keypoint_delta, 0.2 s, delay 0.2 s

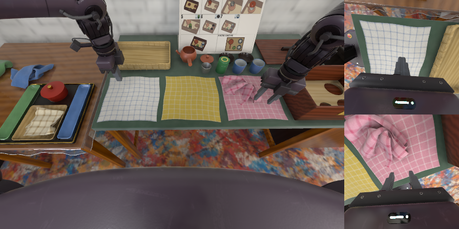R 358 432 320, -4 100 0, 94 4 -35, 40. L -218 408 408, 0 100 0, 1 0 100, 0. Base. Head 0 60. Camera 1249, 0 87 50, 100 0 0

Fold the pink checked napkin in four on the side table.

R472510526515503512500499484 L500500500500500500500500500 B500500500
